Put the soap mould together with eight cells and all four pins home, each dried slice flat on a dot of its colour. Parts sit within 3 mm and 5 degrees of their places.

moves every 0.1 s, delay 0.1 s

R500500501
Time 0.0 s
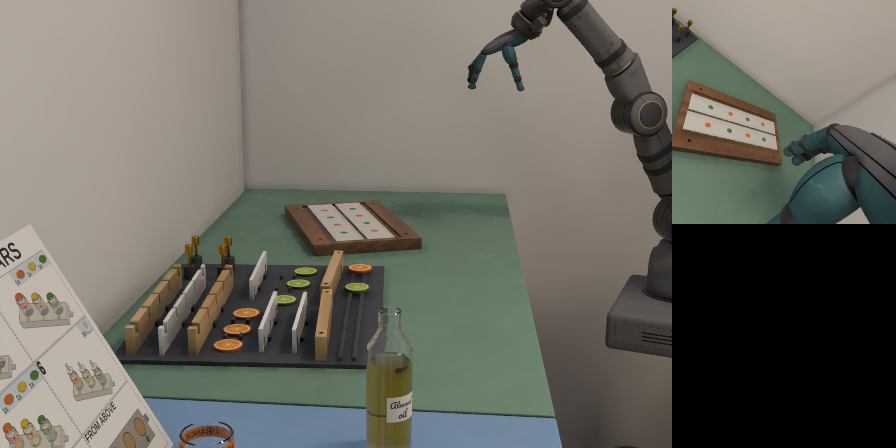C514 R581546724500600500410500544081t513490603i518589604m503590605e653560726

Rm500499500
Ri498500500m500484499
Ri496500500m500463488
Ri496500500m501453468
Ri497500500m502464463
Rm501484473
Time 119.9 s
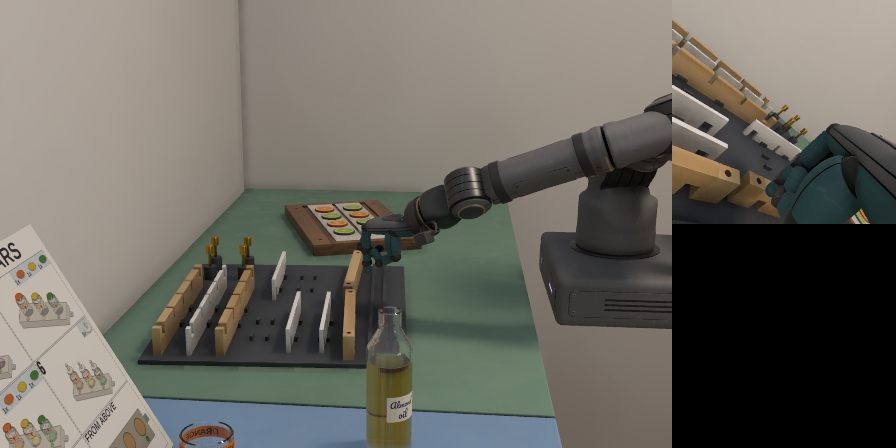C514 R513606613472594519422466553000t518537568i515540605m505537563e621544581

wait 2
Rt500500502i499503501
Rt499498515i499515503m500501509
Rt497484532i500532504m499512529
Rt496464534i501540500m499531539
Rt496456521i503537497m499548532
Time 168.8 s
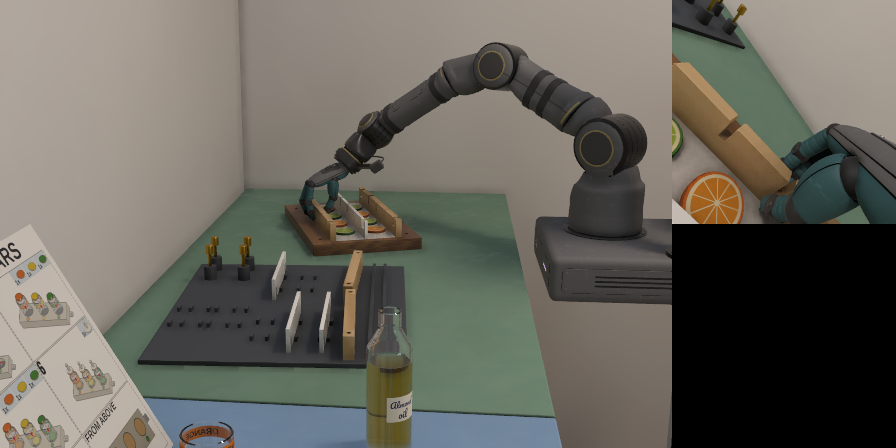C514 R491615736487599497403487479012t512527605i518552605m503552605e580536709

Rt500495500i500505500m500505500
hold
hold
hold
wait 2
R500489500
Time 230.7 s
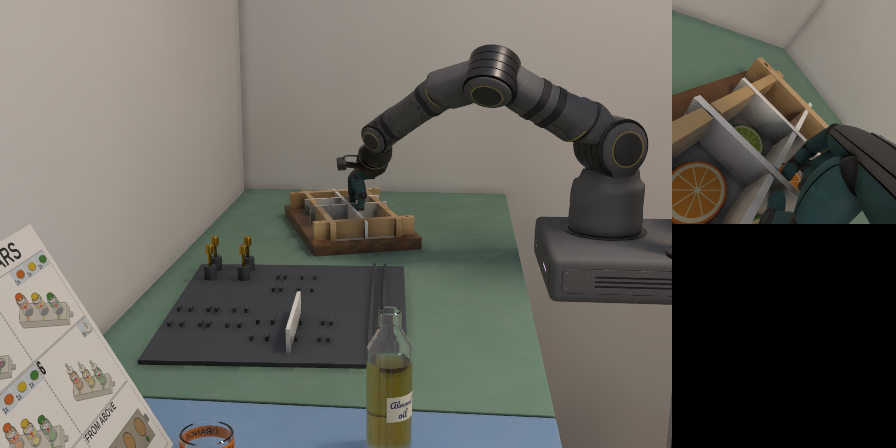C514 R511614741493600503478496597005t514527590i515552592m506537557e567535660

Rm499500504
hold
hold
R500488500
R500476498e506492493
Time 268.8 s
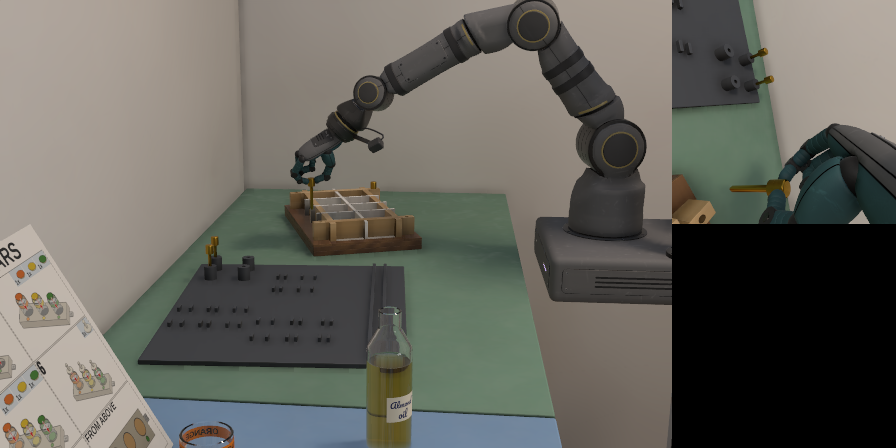C514 R490592701488591539404499472004t515527590i515549592m505538553e587512674

R508516513
hold
hold
hold
hold
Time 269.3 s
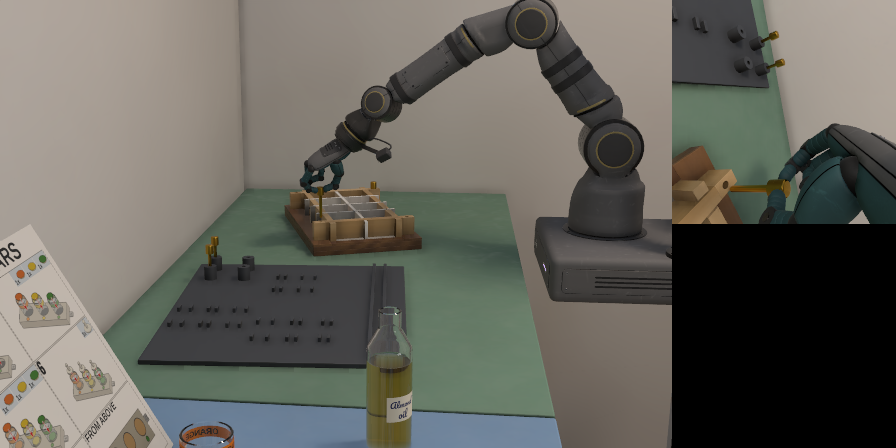C514 R492596704489591539404500472004t515527590i515549592m505538553e587513677

R500500500498500500500
R500501500497500500500
R500502500496500500500
R500504499
R500505500497500500500
R500506499
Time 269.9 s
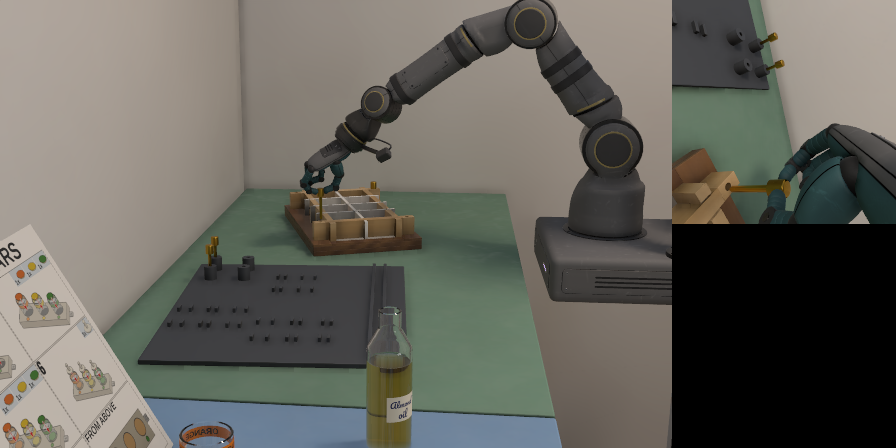C514 R492597703489593535404499472004t515527590i515549592m505538553e587513679

R500505501
hold
hold
hold
hold
R500505500
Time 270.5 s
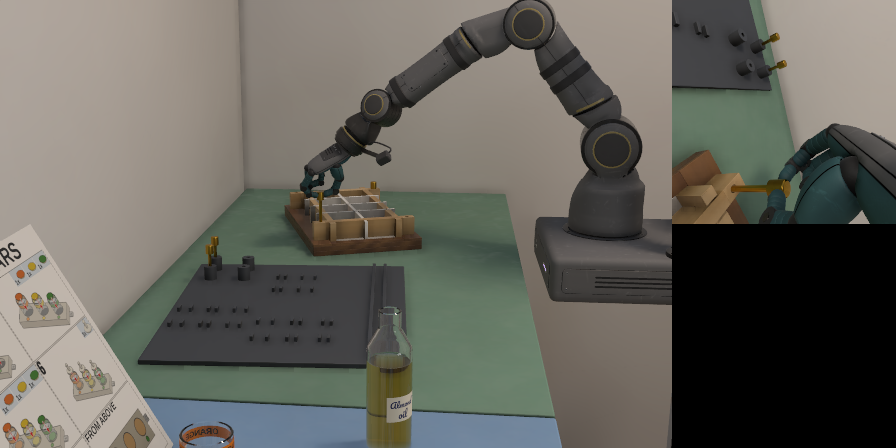C514 R492598703489593534404498472004t515527590i515549592m505538553e587514680

R500511500
R500517500
R500520500
R500520500
R500519501
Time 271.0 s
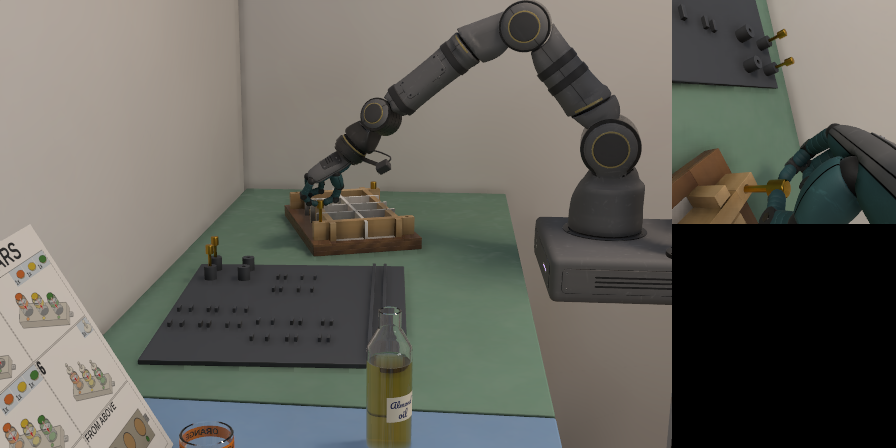C514 R492604703489593534404499472004t515527590i515549592m505538553e585515682

R500516500
R500515500t501502499i501497498
R500510500t500501500i500499500
Rt500499500i500501500
Rt500499500
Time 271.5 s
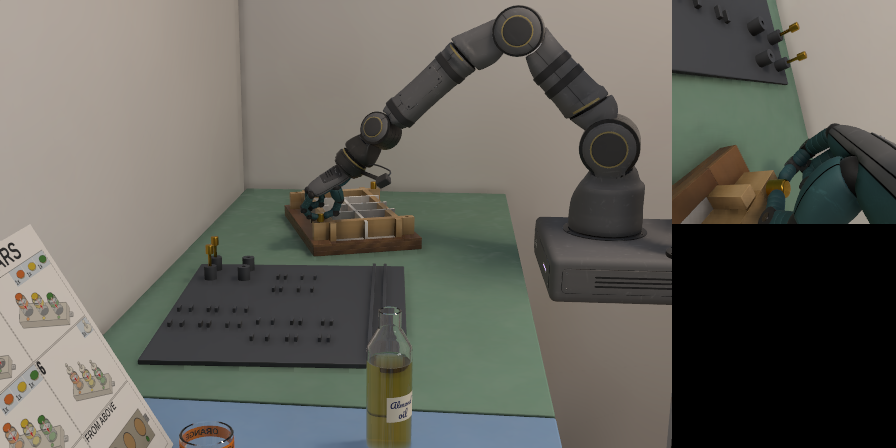C514 R492609703489593534404499472005t515526590i515550592m505538553e583517684

Rt500498500i500502500
Rt500497500i500503500
Rt499494501i499507500m500500501
Ri499508499m500499504
Rt499497500m500500505
Rm500500505
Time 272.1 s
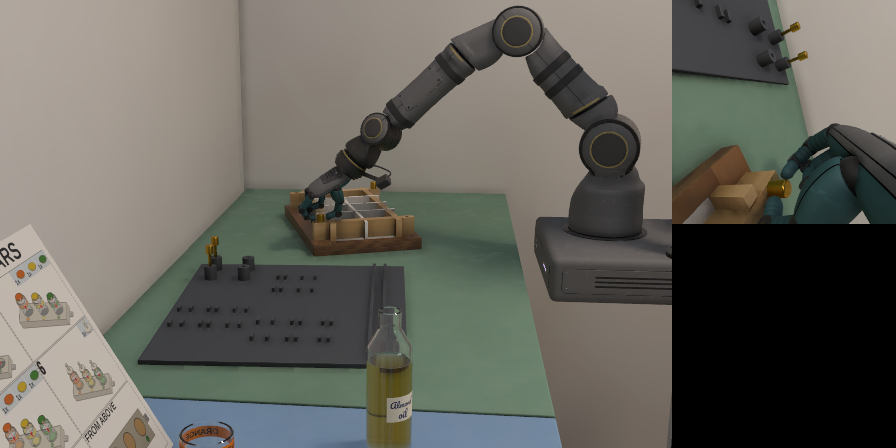C514 R492609703489593534404499472015t514520591i514557591m505537556e583517684

Rm500500505
Rm500499504
hold
Ri500499500
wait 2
R500489501
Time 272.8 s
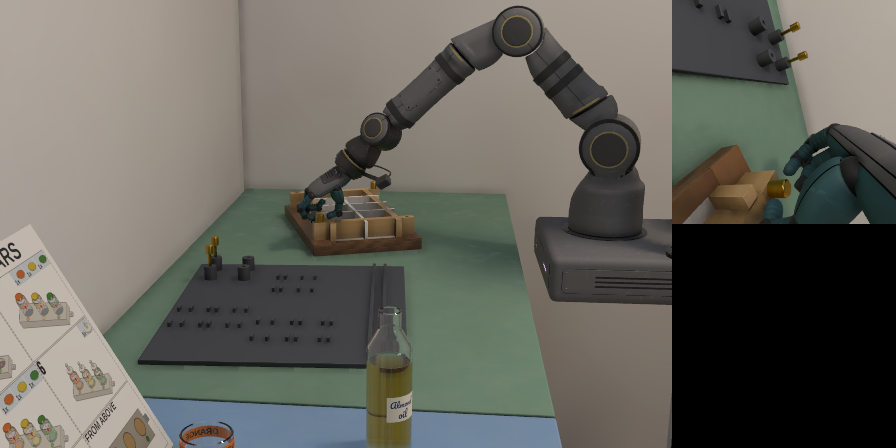C514 R492609703489593534404499472015t513520590i514558591m505536562e583517684

R498479499
R487470492
R475468482501499501500
R462475472504495505500
R454483465507491509500
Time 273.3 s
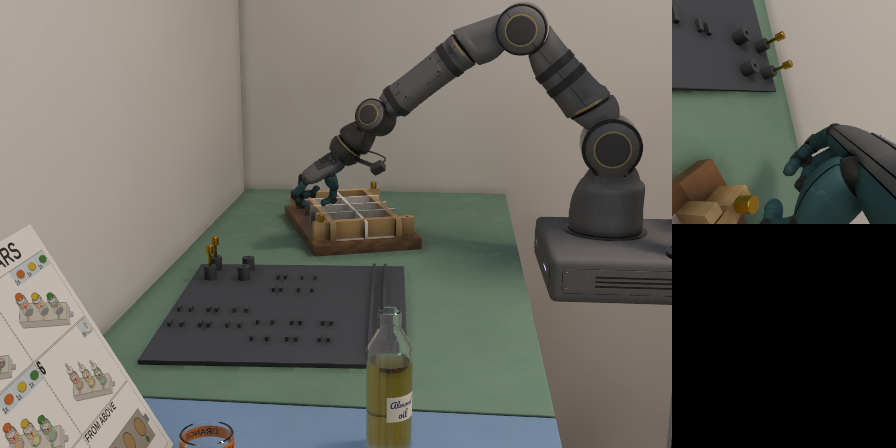C514 R486600699487593535404498471015t513520590i514558591m505536562e582517677

R450490461509488511500
R447495459509487512500
R446498458509487512500
R445501458509486512500
R448503460510486513500
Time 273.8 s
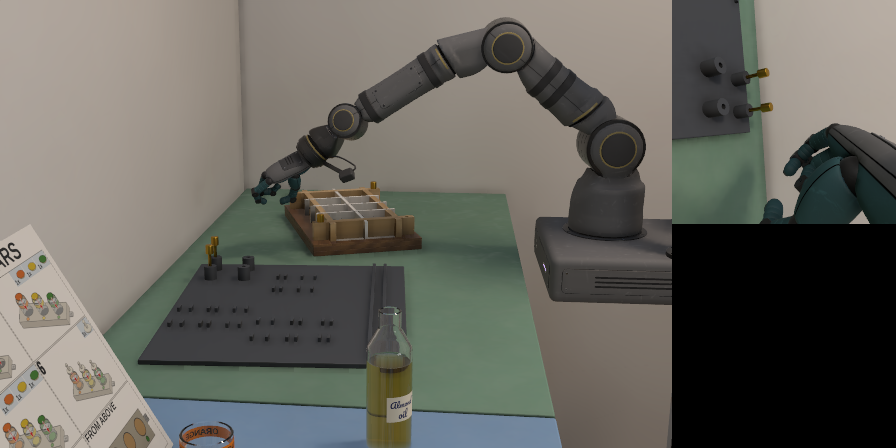C514 R466597684468585542411489455015t513520590i514558591m505536562e573525672

R451505463510486514500
R453509466508489511500
R456512469
R465516475502496504500
R477517481
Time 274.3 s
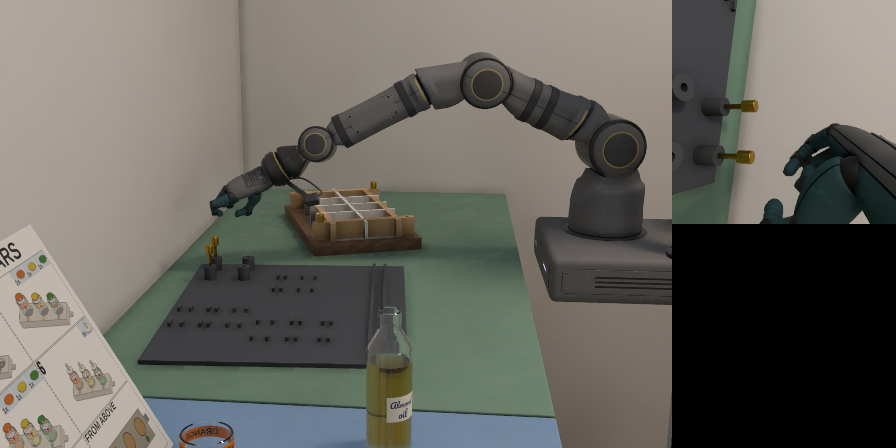C514 R447601671453576544420483443015t513520590i514558591m505536562e563542667

R488513490
hold
hold
hold
hold
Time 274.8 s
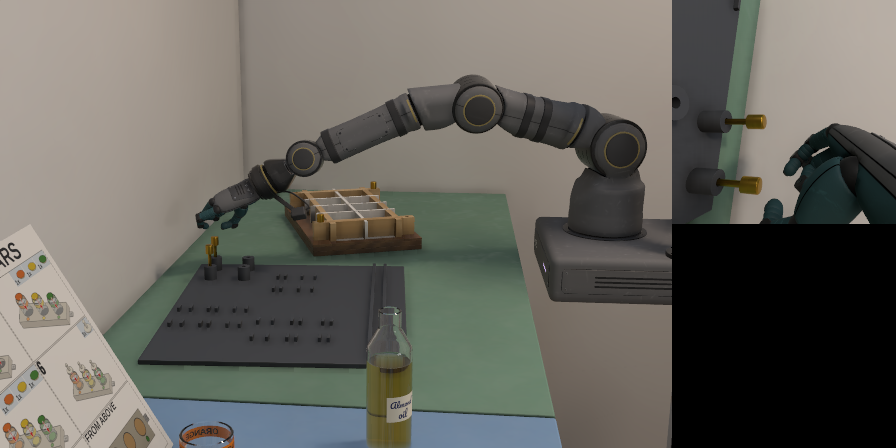C514 R444604668451575544421482442015t513520590i514558591m505536562e561547665

R501507501
R501514502
R501519502
R501519501
R500513501
hold
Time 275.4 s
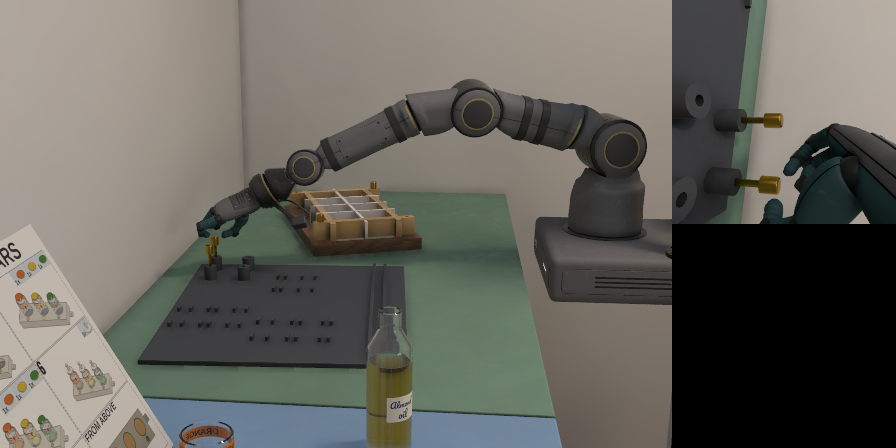C514 R444609668451575544421482442015t513520590i514558591m505536562e560550666

hold
Rt501503500i500498500
Rt501505500i500496501
Ri500496501
Ri501495500
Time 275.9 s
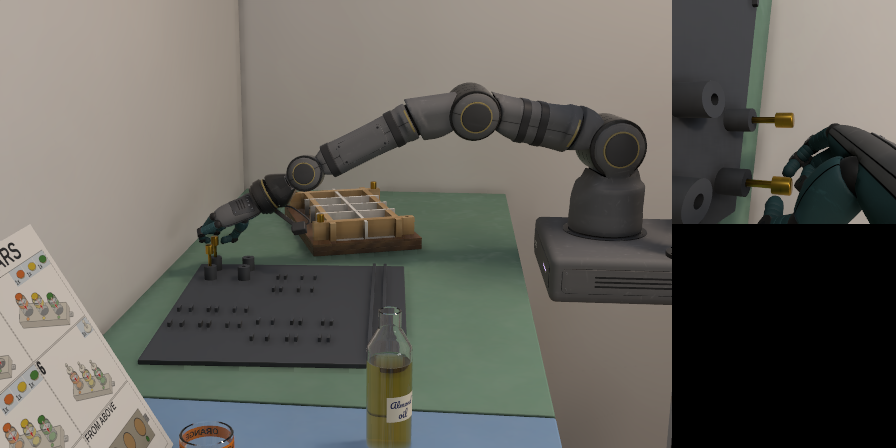C514 R444611668451575544421482442010t514523591i514555592m505536562e560551666

Ri501495500
Rt500502500i501495500
Rt500502500i500495500
Rt500503500i500495500
Rt500499499i500499499
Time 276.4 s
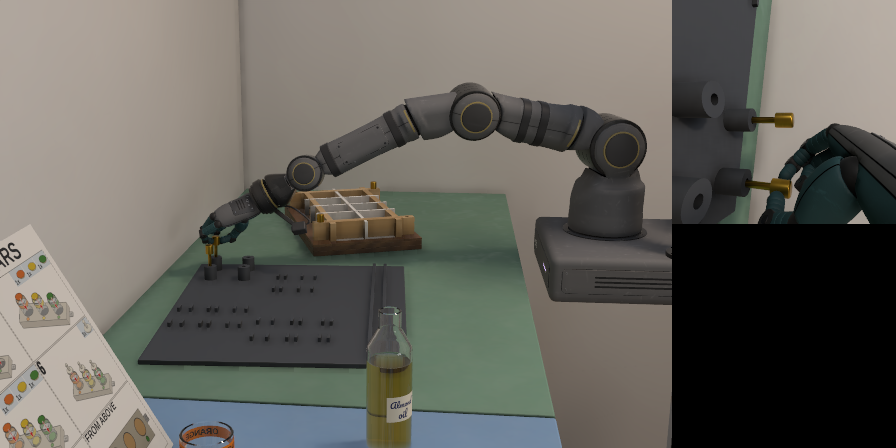C514 R444611668451575544421482442004t514526591i515549592m505536562e560551666

Rt501501499i501497498m500500499
Rt501503498i501496497m500500497
hold
Rt500505498m500500497
Ri500496499m500500497
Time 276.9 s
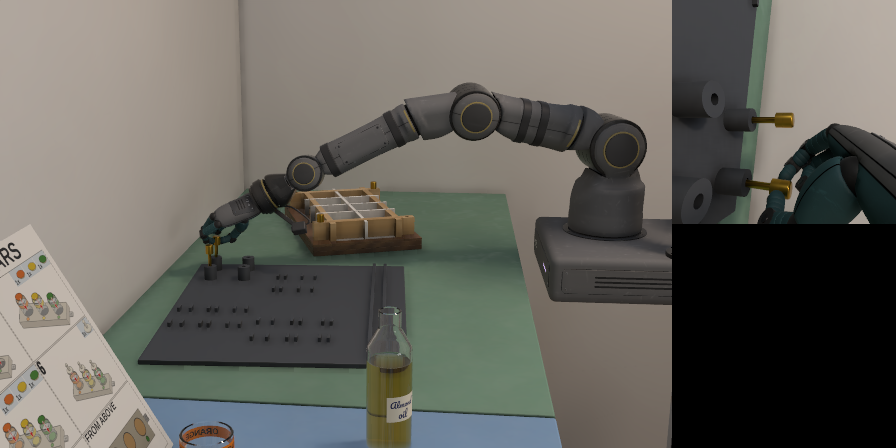C514 R444611668451575544421482442004t515526590i516548591m505536559e560551666

hold
Rm500500497
hold
R501498500
R501490500i501496498m500501498
R501480500
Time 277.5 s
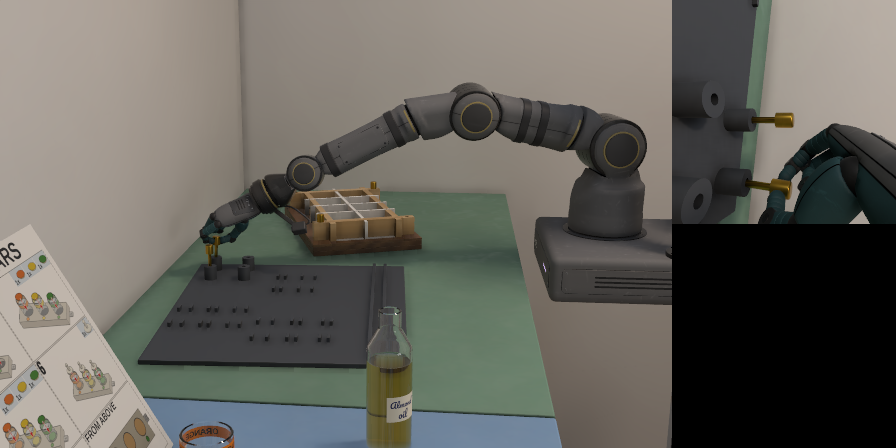C514 R444611668451575544421482442004t515526590i515548592m505537555e560550666

R500469501
R501461502
R502452508
R506448517500501500500
R512456534501503499500
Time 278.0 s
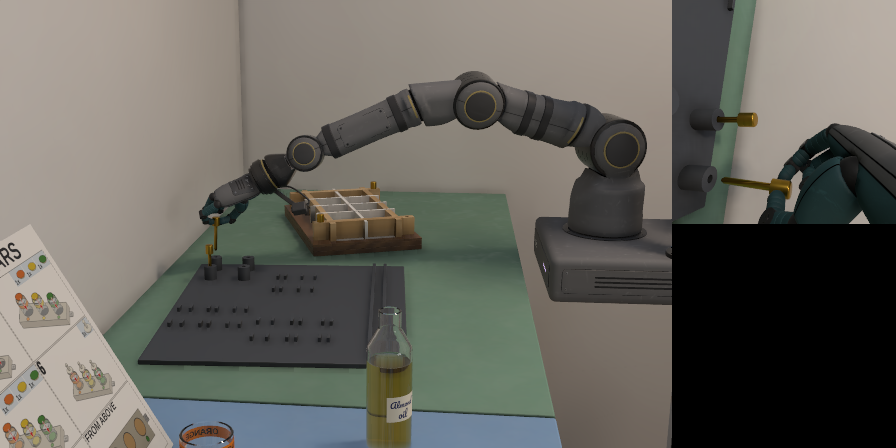C514 R444598669451575544421482442004t515526590i516548592m505537554e563542666

R517468550501506499500
R521482563501509498500
R522490568501511498500
R523495570501512498500
R523497570501511498500
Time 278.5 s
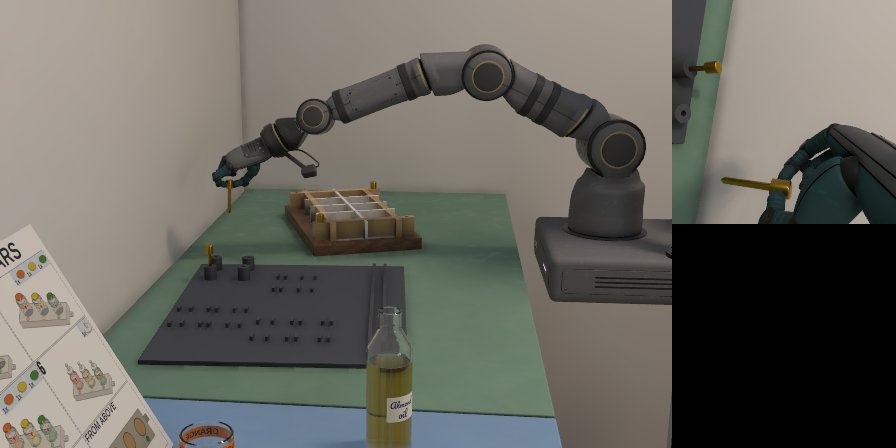C514 R451587689456576549415484449004t515526590i516548592m505537554e568532674

R524499570501511498500
R524499570501510498500
R524499571502510498500
R524500570502510499500
R523500570502510499500
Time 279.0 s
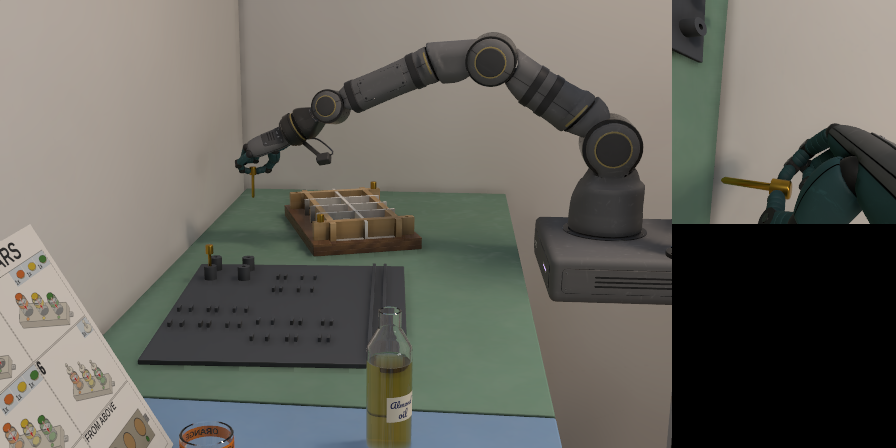C514 R460587716465576556409487461004t515526590i516548592m505537554e572529684

R523500570501510499500
R523500570501511498500
R523501571501512498500
R523503570502514498500
R523505569502514498500
